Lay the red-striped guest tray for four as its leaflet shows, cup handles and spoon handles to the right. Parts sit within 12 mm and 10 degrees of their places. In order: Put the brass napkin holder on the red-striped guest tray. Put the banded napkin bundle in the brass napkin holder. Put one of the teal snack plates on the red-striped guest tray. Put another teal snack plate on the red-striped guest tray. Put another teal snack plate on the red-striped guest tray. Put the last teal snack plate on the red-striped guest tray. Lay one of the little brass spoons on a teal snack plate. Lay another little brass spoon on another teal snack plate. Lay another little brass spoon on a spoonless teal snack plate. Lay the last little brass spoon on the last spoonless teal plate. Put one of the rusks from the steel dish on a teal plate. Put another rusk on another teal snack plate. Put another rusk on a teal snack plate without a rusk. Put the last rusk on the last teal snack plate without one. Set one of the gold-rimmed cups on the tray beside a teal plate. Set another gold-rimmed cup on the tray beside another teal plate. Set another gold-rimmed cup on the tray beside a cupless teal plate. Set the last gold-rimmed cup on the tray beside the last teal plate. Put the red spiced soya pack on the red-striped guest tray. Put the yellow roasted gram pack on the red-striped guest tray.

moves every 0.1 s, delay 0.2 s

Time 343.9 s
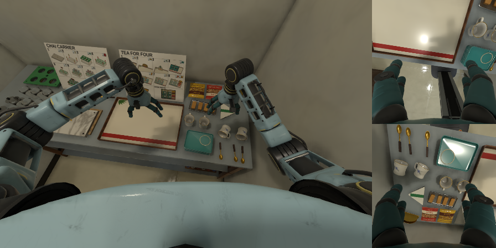C562 R542637336500600500400500499112t519434631i519566631m481566631r481434631e577606272 L454633330500600500600500501112t519566631i519434631m481434631r481566631e397580279 E499562

R500499499 L500499499
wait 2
Re500503502 Le501503501
Re500506503 Le500506502
Re501507505 Le500508502
Re506505507 Le500508503
R501499499e511503509 Le500509503
Re515502511 Le500511503
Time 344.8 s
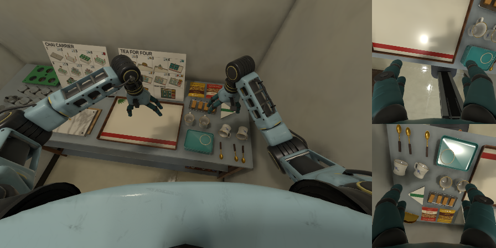C562 R542634336500600500400500499112t519434631i519566631m481566631r481434631e577605273 L454631330500600500600500501112t519566631i519434631m481434631r481566631e397579279 E499562

Re516501513 L501498499e500513504
Re516501514 Le501514504
Re516501514 Le501515505
R504502500 L505505500
hold
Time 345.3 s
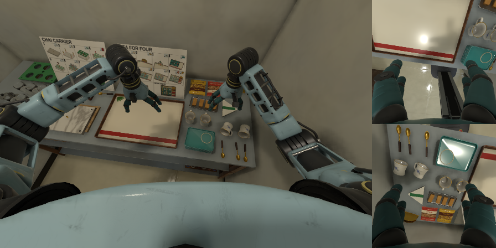C562 R543628336501600500400501499112t519434631i519566631m481566631r481434631e584601277 L454622330501600500600499501112t519566631i519434631m481434631r481566631e398577280 E499562

hold
hold
hold
B500500501
B498501507
B496502517
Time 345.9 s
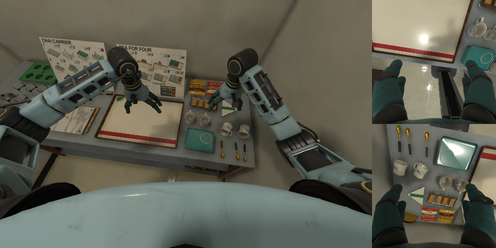C562 R542629336500600500400500499112t519434631i519566631m481566631r481434631e583601276 L454625330500600500600500501112t519566631i519434631m481434631r481566631e397578280 E499562

B494502528
B492503538
B489504547
B488505556
B486506564
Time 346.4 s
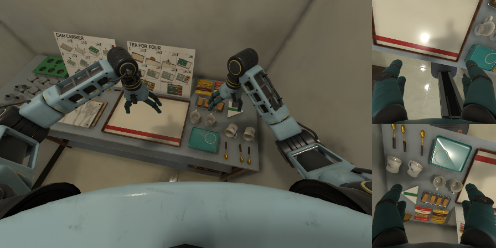C562 R542629336500600500400500499112t519434631i519566631m481566631r481434631e581601276 L454625330500600500600500501112t519566631i519434631m481434631r481566631e396578279 E499562

B485506570
B483506574
B482506577
B482506580
B482506580
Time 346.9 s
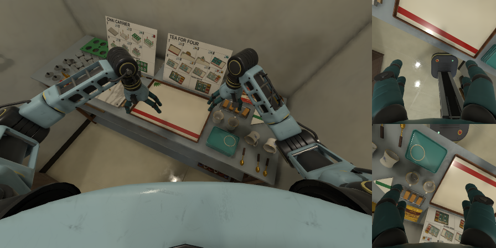C562 R542629336500600500400500499112t519434631i519566631m481566631r481434631e582601276 L454625330500600500600500501112t519566631i519434631m481434631r481566631e396578279 E499562

B482506579
B483506577
B484506573
B485505567
B487505561
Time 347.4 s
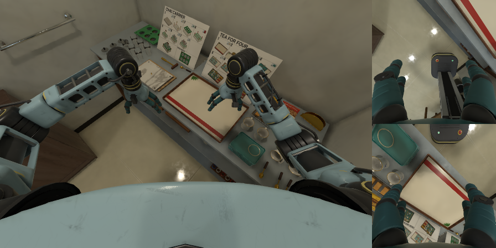C562 R542629336500600500400500499112t519434631i519566631m481566631r481434631e582601276 L454625330500600500600500501112t519566631i519434631m481434631r481566631e397578280 E499562

B489504553
B490504544
B492503534
B495502524
B497501514
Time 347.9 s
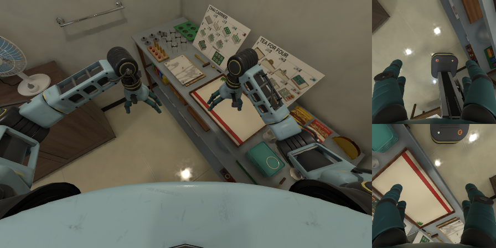C562 R542629336500600500400500499112t519434631i519566631m481566631r481434631e582601277 L454625330500600500600500501112t519566631i519434631m481434631r481566631e397578280 E499562

B499498508
B501490514
B502479530
B502469546
B503461558
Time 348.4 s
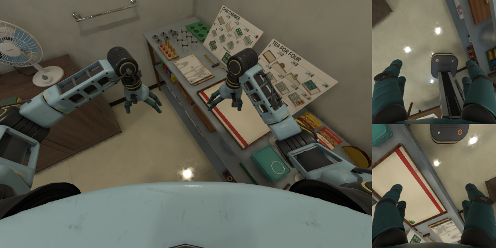C562 R542629336500600500400500499112t519434631i519566631m481566631r481434631e583601277 L454625330500600500600500501112t519566631i519434631m481434631r481566631e398578280 E499562

B504456565
B504454567
B504456564
B504462557
B503470545
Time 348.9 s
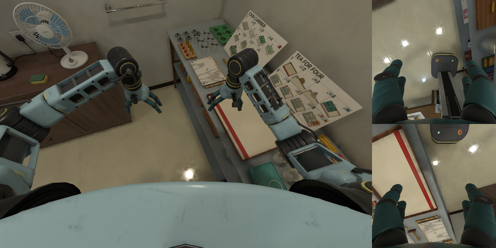C562 R542629336500600500400500499112t519434631i519566631m481566631r481434631e582601277 L454625330500600500600500501112t519566631i519434631m481434631r481566631e396578280 E499562

B501481529
B500492513
hold
hold
hold
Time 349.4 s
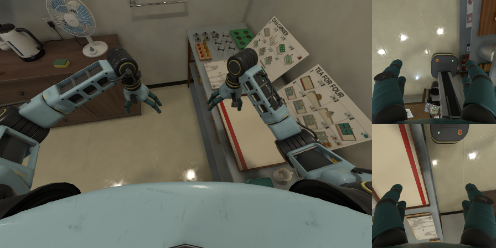C562 R541629336500600500400500499112t519434631i519566631m481566631r481434631e580601276 L453625330500600500600500501112t519566631i519434631m481434631r481566631e395578279 E499562

hold
hold
hold
hold
hold
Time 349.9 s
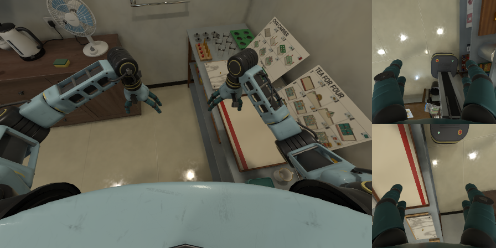C562 R542629336500600500400500499112t519434631i519566631m481566631r481434631e582601276 L454625330500600500600500501112t519566631i519434631m481434631r481566631e396578280 E499562

hold
R500503499e499503501 L500503499e501503501
R501508499e499508501 L501508499e501509501
R501515499e499515501 L501515499e501516501
R500521499e500521501 L500521499e501522501
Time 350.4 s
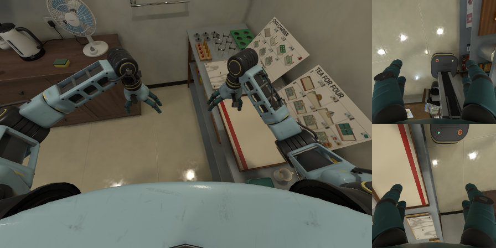C562 R542629336500600500400500499112t519434631i519566631m481566631r481434631e582601276 L454625330500600500600500501112t519566631i519434631m481434631r481566631e397578280 E499562

R500527499e500525500 L500527499e501526500
R500531499e500526499 L500531499e501528500
R500529499e500526499 L500529499e501527500
R500526499e499525500 L500526499e501526500
R500524498e499524501 L500524499e501525501
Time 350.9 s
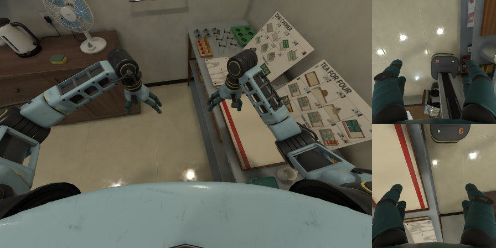C562 R542630336500600500400500499112t519434631i519566631m481566631r481434631e582601276 L454626330500600500600500501112t519566631i519434631m481434631r481566631e397578280 E499562

R500523498e499524501 L500523498e501524501
R500524499e500524501 L500524498e501524501
R501524499e499524501 L500524499e501525501
R501523499e499524501 L500523499e501525501
R500523499e499524501 L500523499e501524501
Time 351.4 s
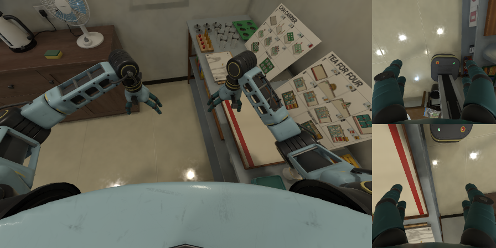C562 R542631336500600500400500499112t519434631i519566631m481566631r481434631e582601276 L454627330500600500600500501112t519566631i519434631m481434631r481566631e397578280 E499562

R500523499e499524501 L500523499e501524501
R500523499e500524501 L500523499e501524501
R500524499e500524501 L500524499e501525501
R500524499e500524501 L501524499e501525501
R500524499e499524501 L501524499e501525501
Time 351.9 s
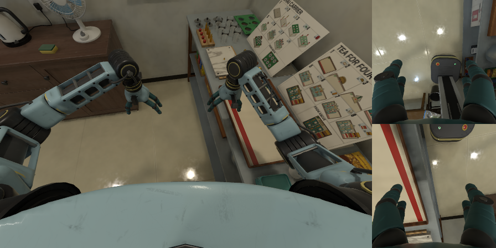C562 R542631336500600500400500499112t519434631i519566631m481566631r481434631e582601276 L454627330500600500600500501112t519566631i519434631m481434631r481566631e397578280 E499562

R501523499e499524501 L500523499e501524501
R501519499e499523502 L500519499e500523501
R500513499e499518503 L500513499e500518502
R500506499
hold
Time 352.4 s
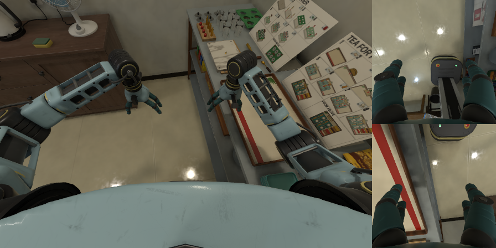C562 R542630336500600500400500499112t519434631i519566631m481566631r481434631e582601276 L454626330500600500600500501112t519566631i519434631m481434631r481566631e397578280 E499562

hold
hold
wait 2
R500500499 E491498
E470494
E438487
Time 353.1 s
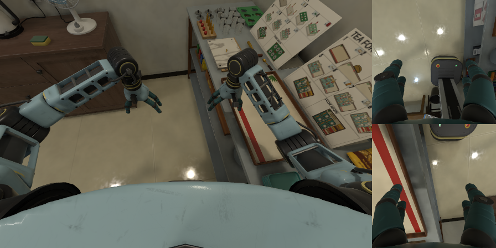C562 R542629336500600500400500499112t519434631i519566631m481566631r481434631e582601277 L454625330500600500600500501112t519566631i519434631m481434631r481566631e396578280 E499562

E405480
E378475
E360471
E354470
E361471
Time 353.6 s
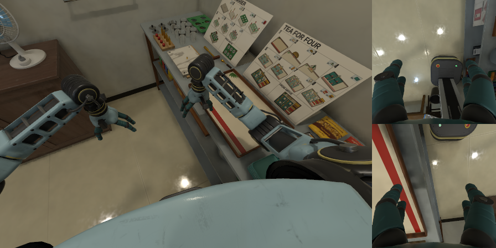C558 R503631344500600500406500465112t519434631i519566631m481566631r481434631e561602301 L423626308500600500594500535112t519566631i519434631m481434631r481566631e386579241 E479558

E379475
E408481
E443489
hold
hold
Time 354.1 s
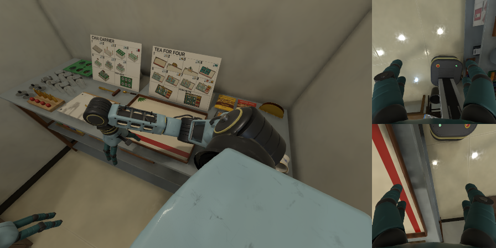C550 R428634317500600500452500412112t519434631i519566631m481566631r481434631e500606323 L390629238500600500548500588112t519566631i519434631m481434631r481566631e406582163 E439550

hold
hold
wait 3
Rt500496498i500504498m500504498r500496498
Rt500487493i500514493m500514493r500486493
Rt500478487i500523487m500523487r500477487
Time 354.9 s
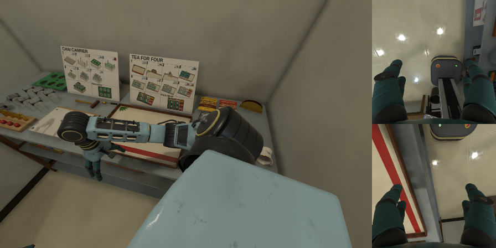C549 R420634310500600500461500408112t519434631i519566631m481566631r481434631e491606322 L390630227500600500539500592112t519566631i519434631m481434631r481566631e412583154 E433549

Rt500477484i500524484m500524484r500476484
Rt500484488i500517487m500517487r500483487
Rt500492493i500509492m500509492r500491492
Ri500504496m500504496r500496496
hold
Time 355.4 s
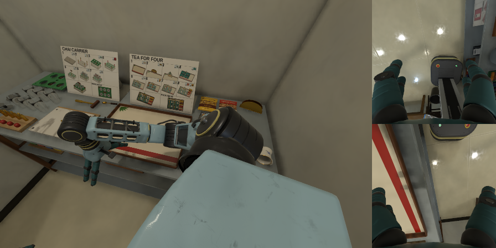C549 R420634310500600500461500408112t519409616i519591617m481591617r481409617e491606322 L390630227500600500539500592112t519566631i519434631m481434631r481566631e412583154 E433549

R502499500t500504503i500495503m500495503r500505503
R509499504500504500500t500513508i500487508m500487508r500513508
R518498510499509501500t500513508e516500510
R529497517499515501500t500512508i500489507m500488508r500511507e529497520
R538497521498519501500t500511507i500489507m500488508r500511507e538492527
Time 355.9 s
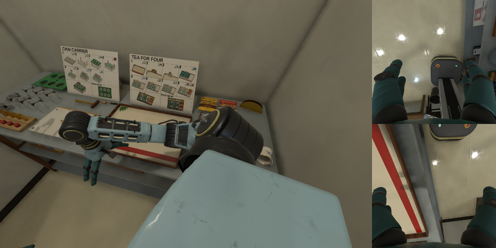C549 R422634311500600500458500409112t519416620i519587619m481587618r481413619e492606323 L390630227500600500539500592112t519566631i519434631m481434631r481566631e413583154 E433549

R543498524498521501500t500512507i500489507m500489507r500511507e545487531
R545498524498522501500t500513506i500486508m500486508r500514508e550481531
R545498525498522501500t500512503i500487505m500487505r500513505e553474531
R546499525498523500500t500510501i500488503m500488503r500512503e554466529
R546499525498523500500t500512500i500490501m500489501r500510501e557458527
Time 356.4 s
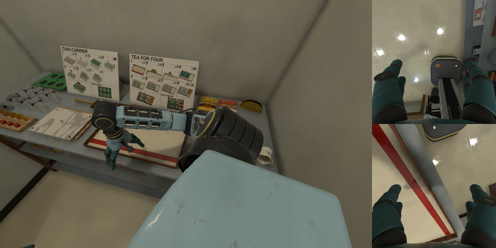C549 R438633320497600498433496426112t519434631i519570629m481570629r481430629e509602334 L390630227500600500539500592112t519566631i519434631m481434631r481566631e412583154 E433549

R546499525498523501500t500512500i500486501m500487500r500514501
R546498524498523501500t500512500i500487500m500488500r500513500e555453513
R545498523498522501500t500512500i500487500m500488500r500512500e553467500
R543497523499521501500t500512500i500488500m500488500r500512500e550487487
R544498524500522501500t500512500i500488500m500488500r500512500
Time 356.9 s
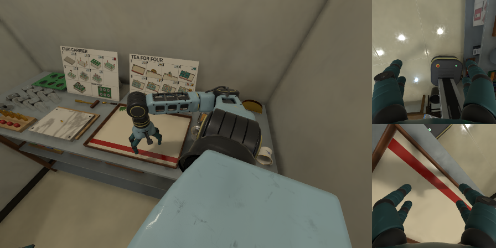C549 R458633332494600497412493454083t519453631i519551631m481551631r481449631e535584344 L390630227500600500539500592112t519566631i519434631m481434631r481566631e412582154 E433549

R546498525500523501500t500505500i500488500m500488500r500512500
R547499525500523501500t500505500i500490500m500490500r500510500
R547499525501523501500t500507499i500491499m500491499r500509499
R547500525501523501500t500503500i500497500m500497500r500503500
R546500524501523500500t500507499i500489499m500489499r500511499
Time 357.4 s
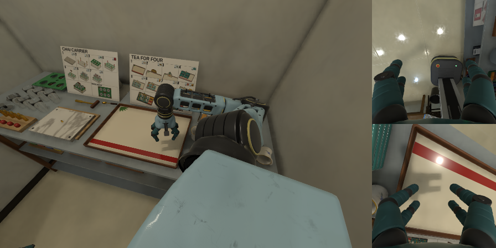C549 R477632343489599498402488486054t519465631i519535631m481535631r481464631e556587332 L390630227500600500539500592112t519566631i519434631m481434631r481566631e412583154 E433549

R546500524501523500500t500498500i500500501m500500501r500500501
R546500524501523501500m500501500r500499500
R546499524501523501500i500504500
R546499523501523501500e508511470
R546500523501523501500r500499500
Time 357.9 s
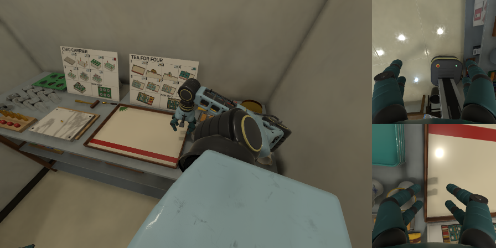C549 R497631354486599503403486520047t519468631i519531631m481531631r481469631e567593315 L390630227500600500539500592112t519566631i519434631m481434631r481566631e412583154 E433549

R545500523501523501500i500501500m500501500
R545500523501523501500
R545500523501523501500
R545500523501523501500
R545500523501523501500
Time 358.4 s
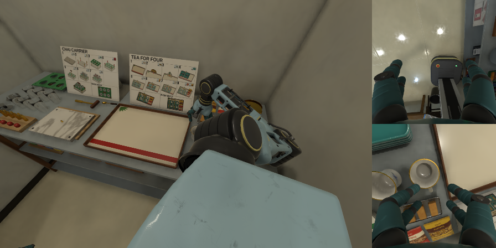C549 R516631366485599509416483552049t519467631i519533631m481533631r481467631e570596304 L390630227500600500539500592112t519566631i519434631m481434631r481566631e412583154 E433549

R545500523502524501500
R545500523502523501500
R545500523502523501500
R545501522502523501500
R544501522502523501500
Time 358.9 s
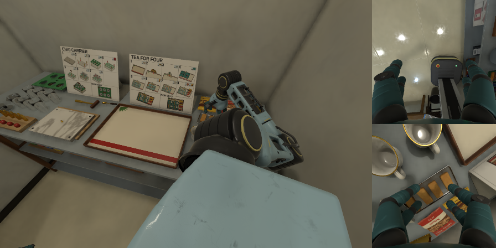C549 R536630377487598516440480577050t519467631i519533631m481533631r481467631e571597300 L389630227500600500539500592112t519566631i519434631m481434631r481566631e412583154 E433549

R544500523502523500500
R544500523502523500500
R544500523502523500500
R544501522502523500500
R545500522502524500500
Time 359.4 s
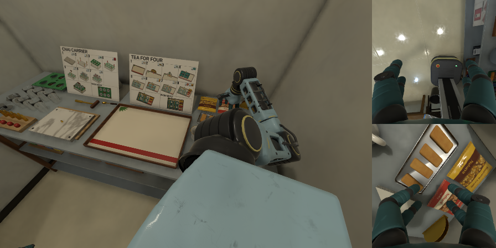C549 R555630388492597522470477593050t519467631i519533631m481533631r481467631e570597303 L389630227500600500539500592112t519566631i519434631m481434631r481566631e412583154 E433549

R544501522502523500500
R544501522503523499500
R544501522503523499500
R544500522503523499500
R544500522502523499500
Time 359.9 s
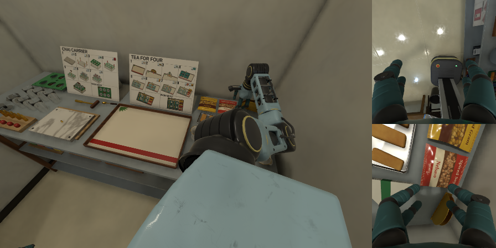C549 R575629399500596526504474596050t519467631i519533631m481533631r481467631e569594310 L389630227500600500539500592112t519566631i519434631m481434631r481566631e412583154 E433549

R543500522502523498500
R541501521502522498500
R535501517502519498500
R528501513501515498500
R517501507501509498500
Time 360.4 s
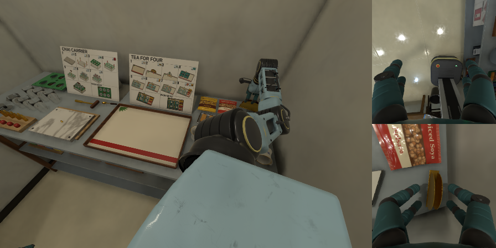C549 R594628410510596528536471589050t519467631i519533631m481533631r481467631e567587321 L389630227500600500539500592112t519566631i519434631m481434631r481566631e412583154 E433549

R508501502500505499500
hold
hold
hold
hold
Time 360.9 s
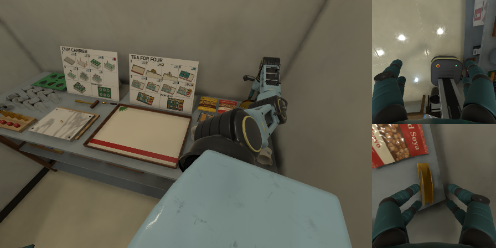C549 R600629413514595527545470584050t519467631i519533631m481533631r481467631e565581327 L389630227500600500539500592112t519566631i519434631m481434631r481566631e412583154 E433549

R501500498
R501500497
R502500496
hold
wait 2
R504505497
